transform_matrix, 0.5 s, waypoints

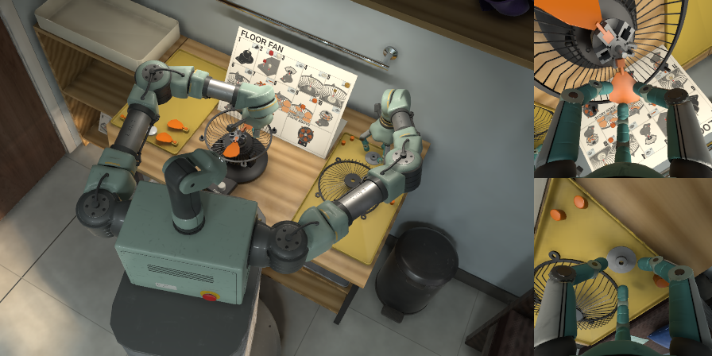R 584 -459 829, 0 0 -100, -17 -99 0, 50, tips 0 -33 147, 29 16 146, -28 16 147. L 522 -57 954, 44 13 -89, 20 95 24, 33, tips 0 25 146, 22 -12 146, -20 -12 146. Base. Camera -461 -213 2167, 54 6 -84, 18 -98 5
right matrix: 0.986 -0.168 -0.003 0.584 -0.168 -0.986 0.002 -0.459 -0.003 -0.002 -1.000 0.829; gripper: 0.050; thumb: 0.000 -0.033 0.147; index: 0.029 0.016 0.146; middle: -0.028 0.016 0.147
left matrix: -0.875 0.203 0.440 0.522 0.287 0.949 0.131 -0.057 -0.391 0.241 -0.888 0.954; gripper: 0.033; thumb: 0.000 0.025 0.146; index: 0.022 -0.012 0.146; middle: -0.020 -0.012 0.146
base: 0.000 0.000 0.000

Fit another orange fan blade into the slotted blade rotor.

right matrix: 0.984 -0.176 -0.002 0.585 -0.176 -0.984 -0.001 -0.457 -0.001 0.001 -1.000 0.830; thumb: 0.000 -0.034 0.147; index: 0.029 0.017 0.146; middle: -0.029 0.017 0.146
left matrix: -0.915 0.232 0.330 0.527 0.317 0.920 0.232 -0.059 -0.250 0.317 -0.915 0.944; gripper: 0.019; thumb: 0.000 0.004 0.136; index: -0.004 0.003 0.130; middle: 0.006 0.003 0.130
